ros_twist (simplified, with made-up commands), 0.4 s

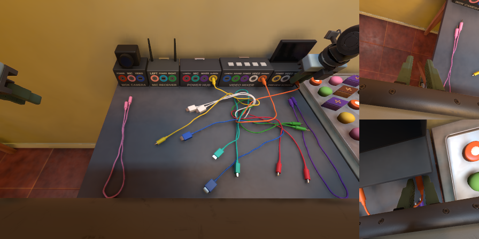R 641 -456 55, 35 0 -94, 0 -100 0, 19. L 419 348 186, 35 0 -94, 1 -100 1, 25. Base. Head 0 55. Camera 194 0 429, 57 0 -82, 0 -100 0

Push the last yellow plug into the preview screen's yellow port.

right_twist: {linear: {x: -0.017, y: 0.005, z: 0.040}, angular: {x: 0.00, y: 0.00, z: 0.00}}
right_gripper: {position: 0.024}
left_twist: {linear: {x: 0.000, y: 0.000, z: 0.000}, angular: {x: 0.00, y: 0.00, z: 0.00}}
left_gripper: {position: 0.025}
cmd_vel: {linear: {x: -0.001, y: 0.000}, angular: {z: -0.002}}
head: {pan: 0.00, tilt: 0.00}
